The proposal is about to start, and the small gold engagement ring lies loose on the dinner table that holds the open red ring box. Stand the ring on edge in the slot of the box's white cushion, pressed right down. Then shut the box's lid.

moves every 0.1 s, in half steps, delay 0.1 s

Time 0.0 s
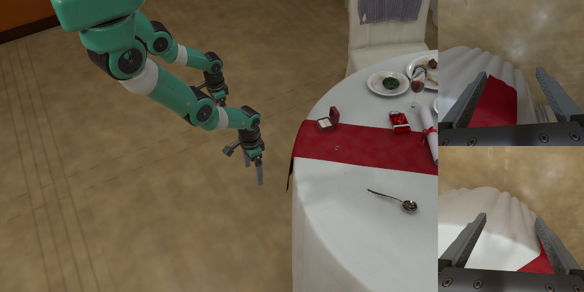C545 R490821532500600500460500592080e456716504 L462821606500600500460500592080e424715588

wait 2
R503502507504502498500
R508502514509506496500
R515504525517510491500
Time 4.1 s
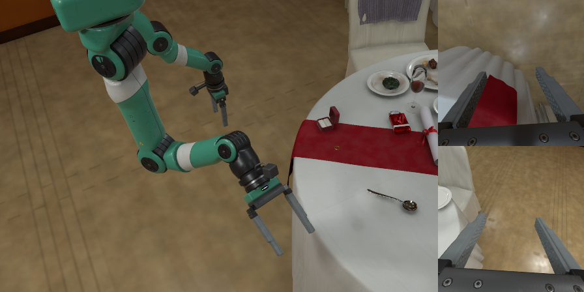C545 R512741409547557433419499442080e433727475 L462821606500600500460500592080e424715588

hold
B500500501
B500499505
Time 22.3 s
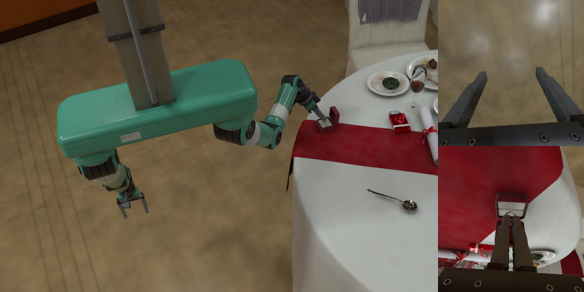C545 R562851625549586513478498598005e504808565 L361921579500600500403500477080e372815538

R500508500
R501508498
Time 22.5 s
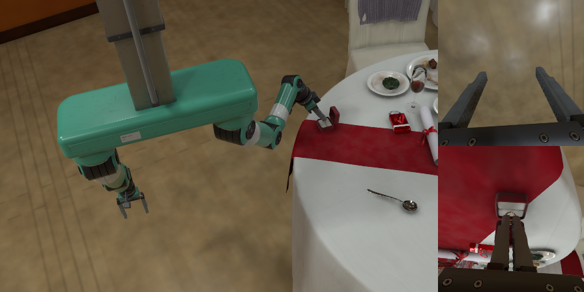C545 R562851625549586513478498598005e504808565 L361921579500600500403500477080e372815538

R501508498
hold
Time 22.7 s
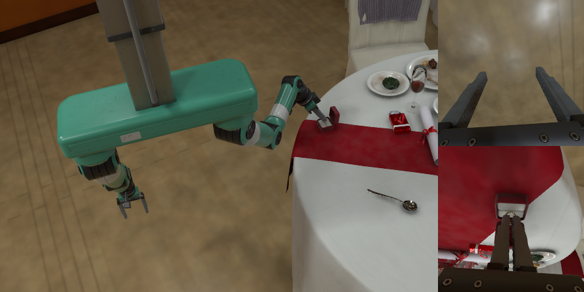C545 R562852625549586513479498598005e503808565 L361921579500600500403500477080e372815538

R503504502
hold
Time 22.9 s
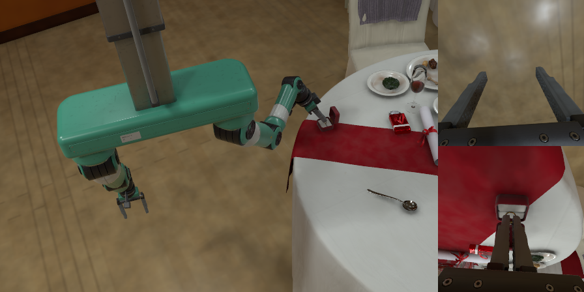C545 R562852624549586513479498598005e504808565 L361921579500600500403500477080e372815538

R500504500
hold
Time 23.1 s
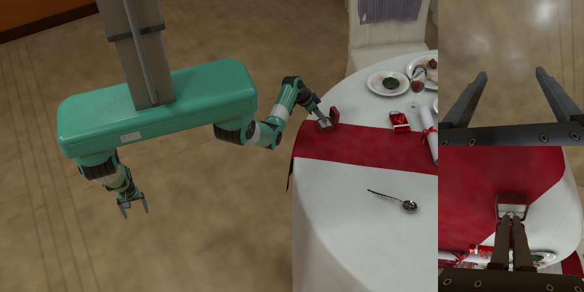C545 R563852625550586513479498598005e504808565 L361921579500600500403500477080e372815538

hold
hold
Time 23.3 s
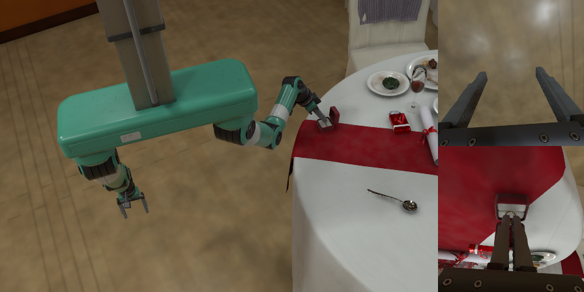C545 R563853625550586513479498598005e504808565 L361921579500600500403500477080e372815538

R498508499
R500512500
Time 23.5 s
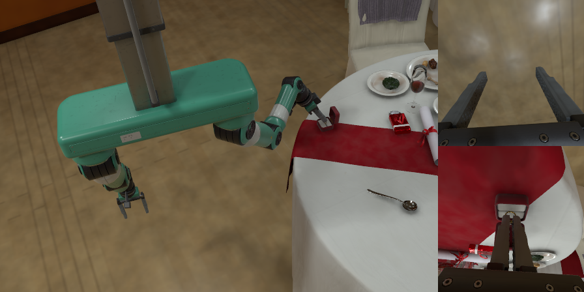C545 R563853625550586513479498598005e504808565 L361921579500600500403500477080e372815538

R500516500
R498520499
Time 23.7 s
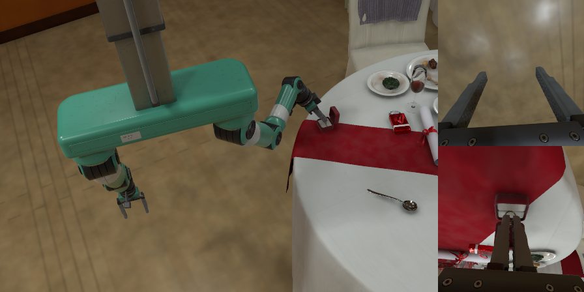C545 R563853625550585513479498598005e503808565 L361921579500600500403500477080e372815538

hold
R495514497499500502510
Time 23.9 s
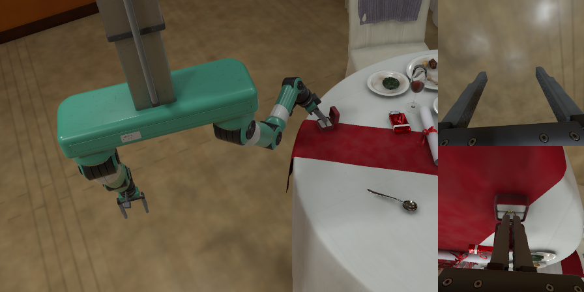C545 R563853625550585513479498598005e504808565 L361921579500600500403500477080e372815538

hold
hold
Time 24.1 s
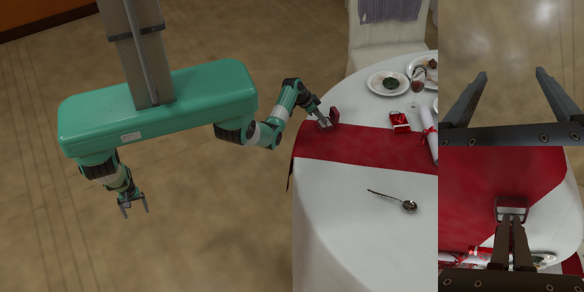C545 R563855625550586513479498598005e503809565 L361921579500600500403500477080e372815538

hold
R503496502
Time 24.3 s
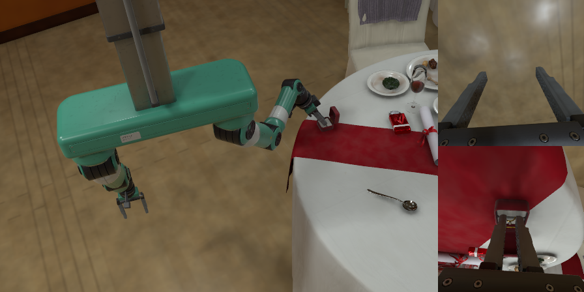C545 R562855625550586513479498598015e503809565 L361921579500600500403500477080e372815538

R505488503
R508480502
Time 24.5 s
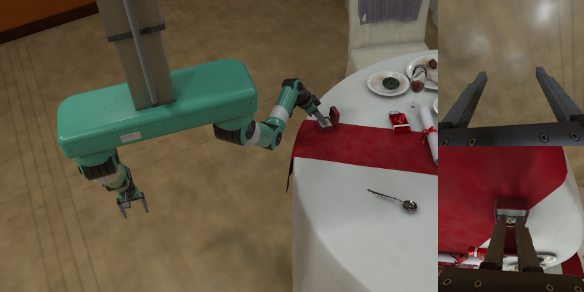C545 R563855625550586513479498598015e503809565 L361921579500600500403500477080e372815538

R507480500
R506488494
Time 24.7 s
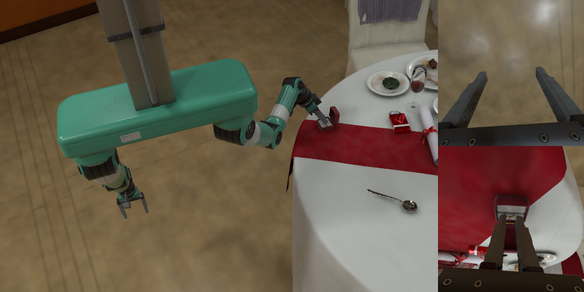C545 R563853625550586513479498598015e504808565 L361921579500600500403500477080e372815538

hold
hold
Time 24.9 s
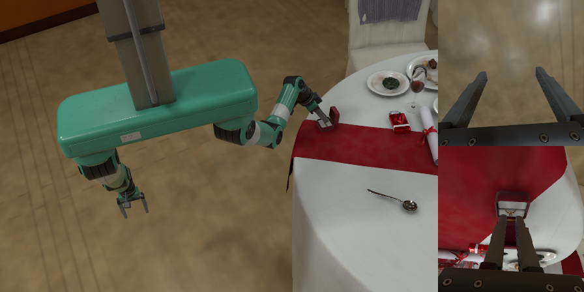C545 R564852624550586513479498598015e504808565 L361921579500600500403500477080e372815538

hold
R500500500500500500486
hold
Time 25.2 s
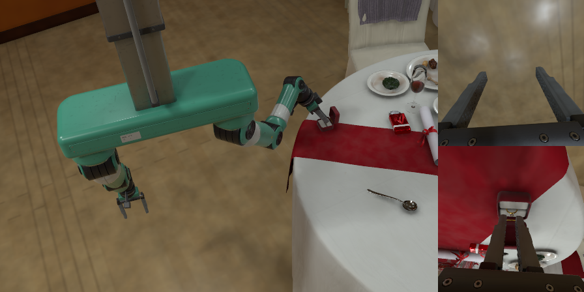C545 R564852624550586513479498598015e504808565 L361921579500600500403500477080e372815538

hold
hold
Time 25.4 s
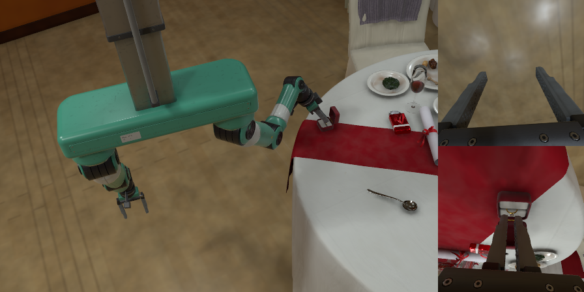C545 R564852624550586513479498598004e504808565 L361921579500600500403500477080e372815538

R500502500
R500506500
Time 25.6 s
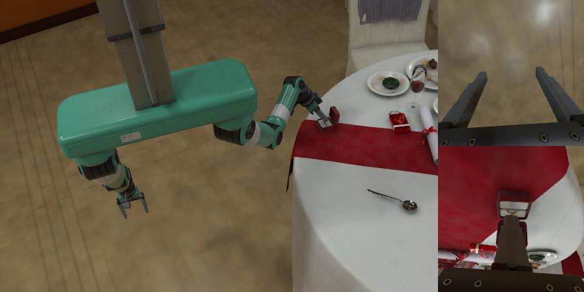C545 R564852624550586513479498598000e504808565 L361921579500600500403500477080e372815538

R500512500
R500514500
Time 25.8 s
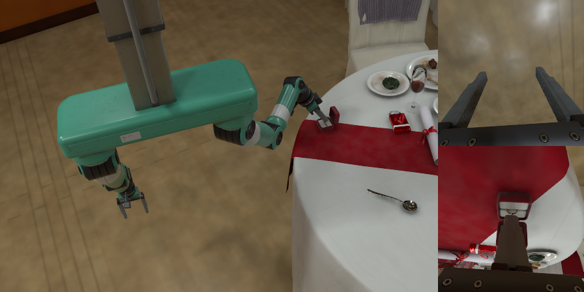C545 R564853624550586513479498598000e504808565 L361921579500600500403500477080e372815538

R500512500
hold
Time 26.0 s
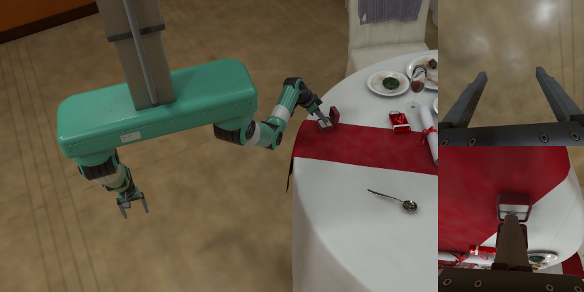C545 R564854624550586513479498598000e504808565 L361921579500600500403500477080e372815538

hold
hold
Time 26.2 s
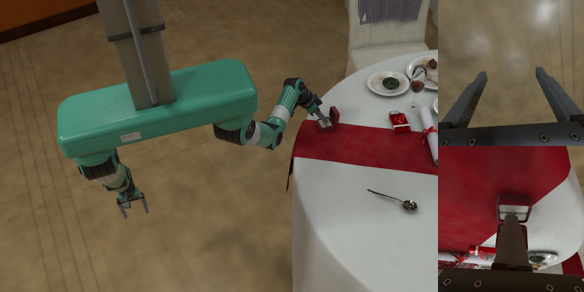C545 R564854624550586513479498598000e504808565 L361921579500600500403500477080e372815538

R498492499
R497478501
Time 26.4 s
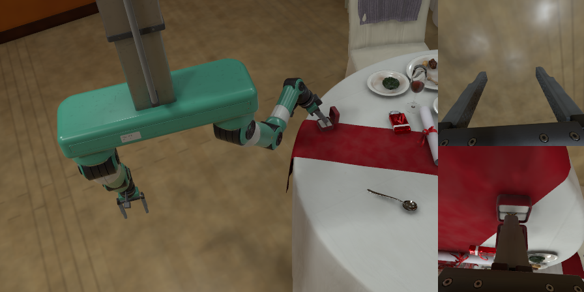C545 R564854624550586513479498598000e504808565 L361921579500600500403500477080e372815538

R497458505499498497500
R498446511500498493500
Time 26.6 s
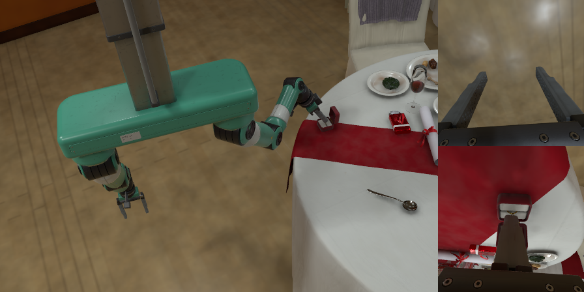C545 R564851624550586513478498598000e504808565 L361921579500600500403500477080e372815538

R509440512499496490500
R522442511500496488500
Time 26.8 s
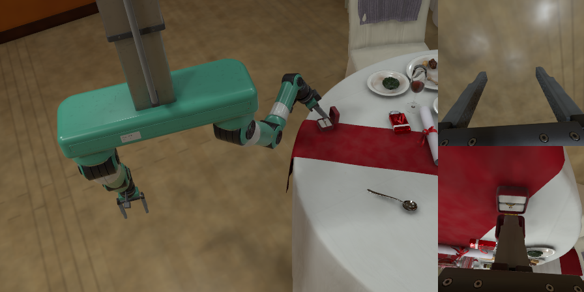C545 R564847625551585513478499597000e504808565 L361921579500600500403500477080e372815538

R539448509500496488500
R549460511501498491500
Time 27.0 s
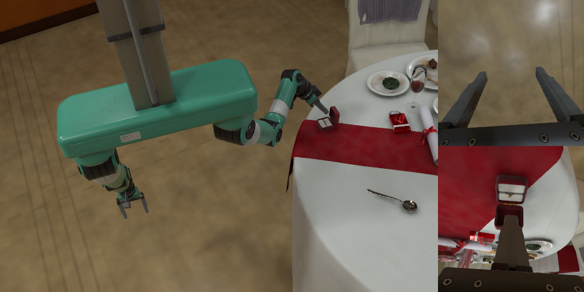C545 R566841626555582514476499597000e505806567 L361921579500600500403500477080e372815538

R556478512500498493500
R561494515
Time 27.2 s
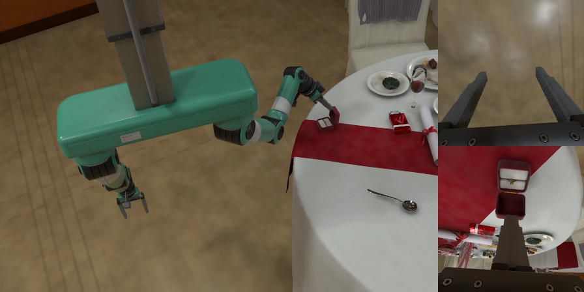C545 R571839627556581514476500597000e507804569 L361921579500600500403500477080e372815538

R562514516
R559530514
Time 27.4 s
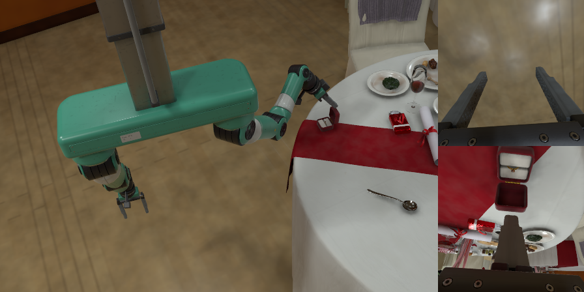C545 R575839628557581514475500597000e508802569 L361921579500600500403500477080e372815538

R537534508
R512530503
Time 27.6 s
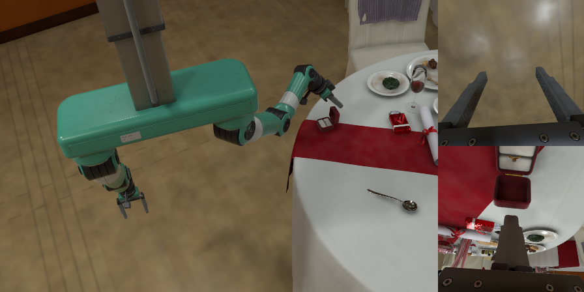C545 R580842630557581514475501597000e511799571 L361921579500600500403500477080e372815538

R489518498
R480508495
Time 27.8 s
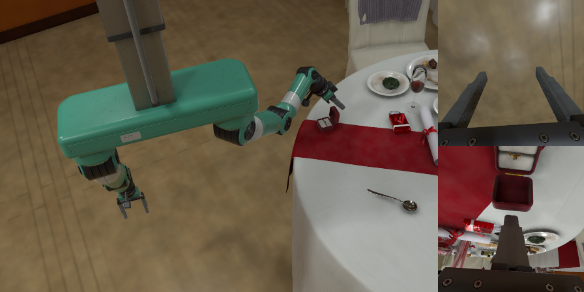C545 R581844630557581514475500597000e513798571 L361921579500600500403500477080e372815538

R475498495
R474494494
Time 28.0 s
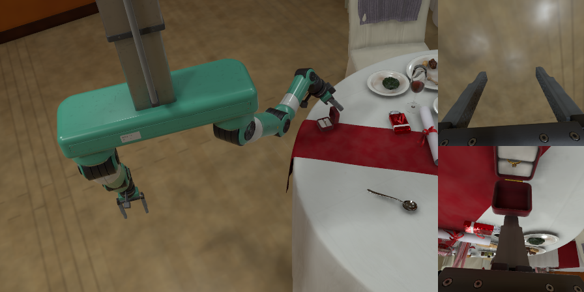C545 R579844629557581514475500597000e511800570 L361921579500600500403500477080e372815538

R467494492
R461496491
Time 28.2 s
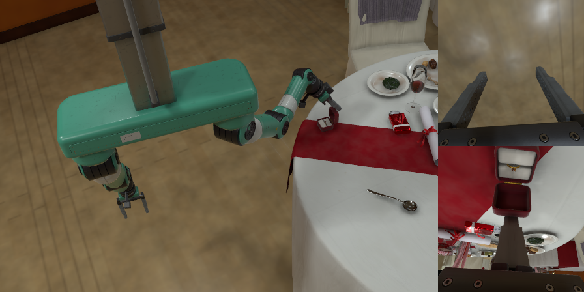C545 R577844629557581515475500597000e510801570 L361921579500600500403500477080e372815538

R457502491
R455508490
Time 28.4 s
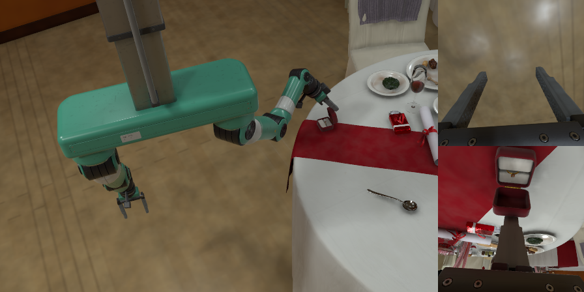C545 R574843628558580515475500597000e508803569 L361921579500600500403500477080e372815538

R458514489
R459516490
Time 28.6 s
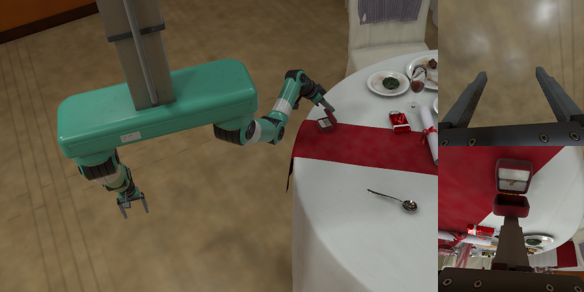C545 R570844627557581515475500597000e506805567 L361921579500600500403500477080e372815538

R464520490
R467524492
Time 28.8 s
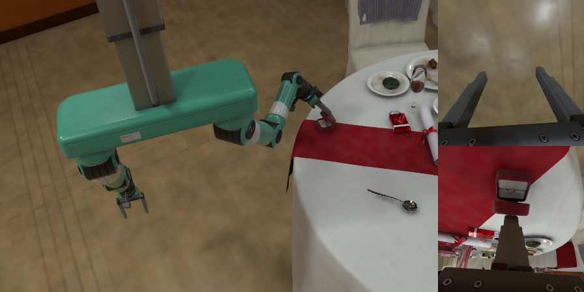C545 R566845626557581515475500597000e503808565 L361921579500600500403500477080e372815538

R474526494
R481522496
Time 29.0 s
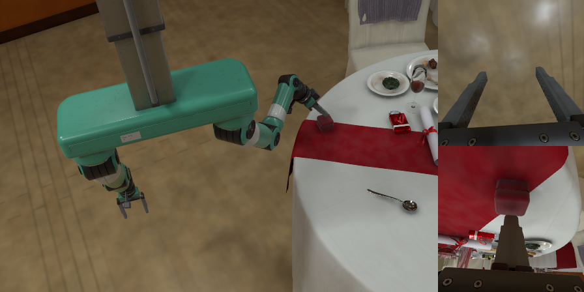C545 R564847625557581515475500597000e502809565 L361921579500600500403500477080e372815538

R490514497
hold
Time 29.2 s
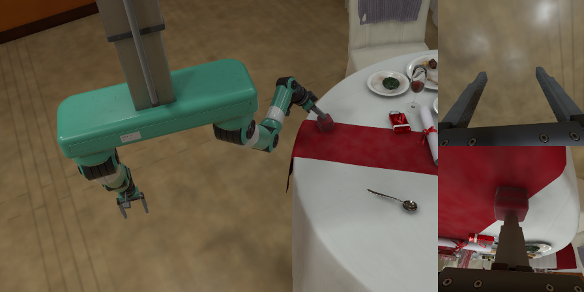C545 R562849625557581514475500597000e501810564 L361921579500600500403500477080e372815538

hold
hold
R494482499502500501530
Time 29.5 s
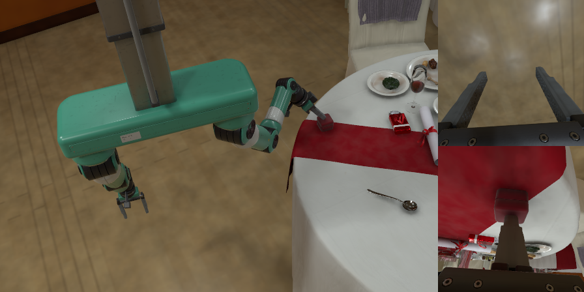C545 R562850625557581514475500597000e500811563 L361921579500600500403500477080e372815538

R483460497500500500540
R465430493500500500540
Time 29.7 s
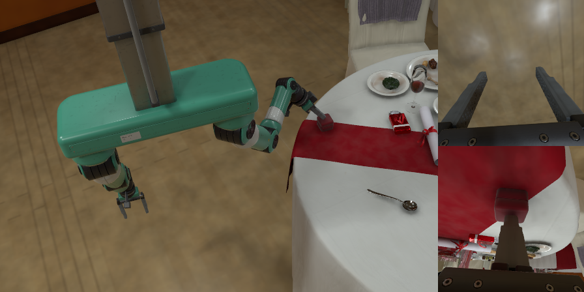C545 R562848625557581515475500597000e500811563 L361921579500600500403500477080e372815538

R451414489500500500540
R439412485500502500540
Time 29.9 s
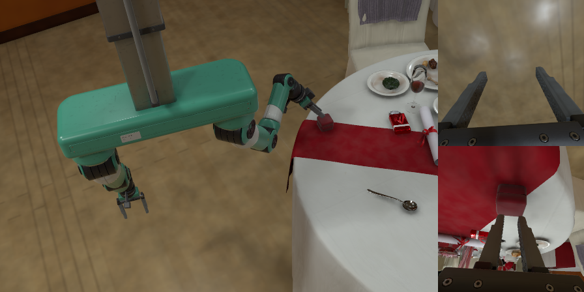C545 R558842624557581515475500597029e500811564 L361921579500600500403500477080e372815538

R438422484500502500540
R453450486499502502529
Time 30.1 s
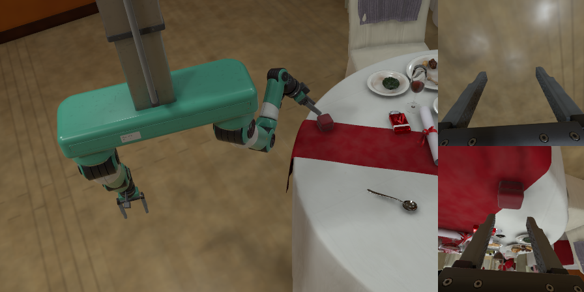C545 R552833622557581515475499597065e497811565 L361921579500600500403500477080e372815538

R474474494
hold
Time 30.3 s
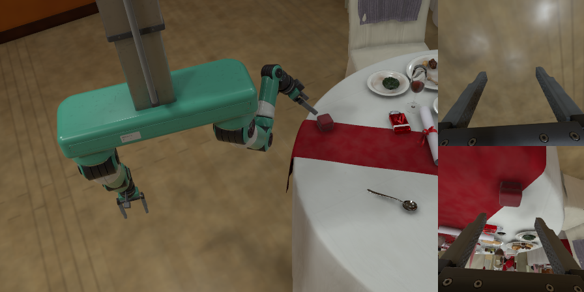C545 R549830622557581515475499597080e496811565 L361921579500600500403500477080e372815538

R500498500498500499500
hold
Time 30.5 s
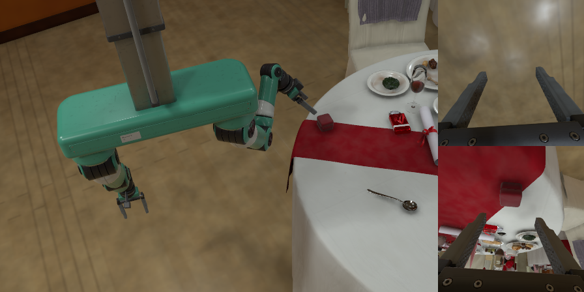C545 R549830622557581515476500597080e496811566 L361921579500600500403500477080e372815538

hold
hold
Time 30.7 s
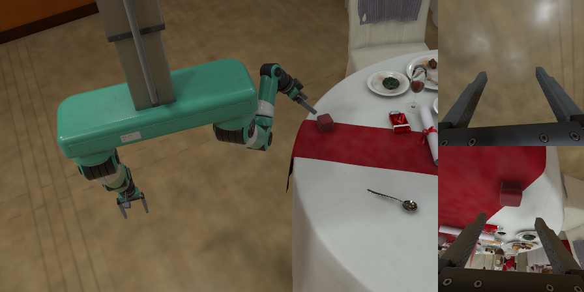C545 R549829622557581514475500597080e496810566 L361921579500600500403500477080e372815538

hold
hold
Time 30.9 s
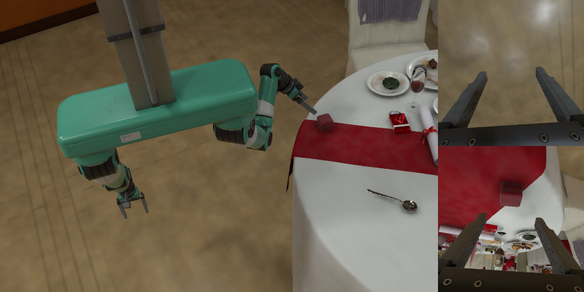C545 R549830622557581514475500597080e496810566 L361921579500600500403500477080e372815538

hold
hold
